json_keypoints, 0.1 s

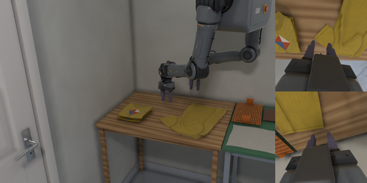R 390 -215 137, 0 0 -100, 99 14 0, 40. L 423 67 136, 0 0 -100, -99 -14 0, 42. Base. Camera -598 1405 841, 64 -68 -36, -74 -68 -5
{"right": {"points": [389.8, -214.8, 256.7, 360.0, -218.9, 136.7, 419.7, -210.4, 136.7]}, "left": {"points": [422.5, 67.3, 256.1, 392.1, 62.6, 136.0, 453.7, 71.1, 136.1]}, "base": [0.0, 0.0, 0.000]}

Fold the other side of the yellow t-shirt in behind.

{"right": {"points": [389.8, -214.7, 245.3, 360.0, -218.8, 125.3, 419.7, -210.4, 125.4]}, "left": {"points": [422.4, 67.3, 245.2, 392.0, 62.7, 125.1, 453.6, 71.1, 125.3]}, "base": [0.0, 0.3, 0.000]}
